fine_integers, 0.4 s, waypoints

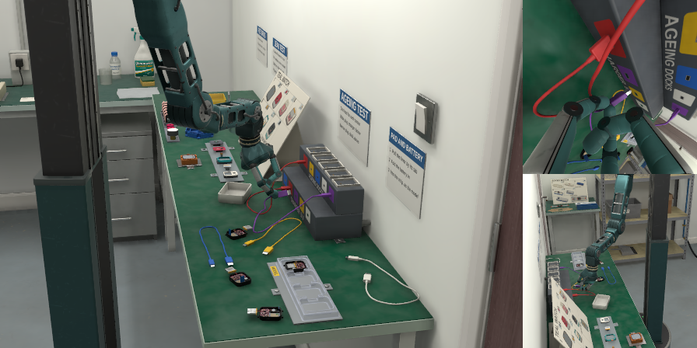R 354 292 58, 48 -36 -80, 42 -71 56, 8, tips 0 -10 152, -18 -11 99, -5 3 147. Base. Camera 294 -1477 775, 1 94 -35, 100 -1 1
35368,29187,5832,24662,7623,5003,775,0,-969,15225,-1845,-1065,9860,-479,276,14720,0,0,0

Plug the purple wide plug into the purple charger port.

31636,27874,10087,22161,12857,6114,1145,0,1242,13808,-1860,-1081,9924,804,-441,13793,12,0,-4
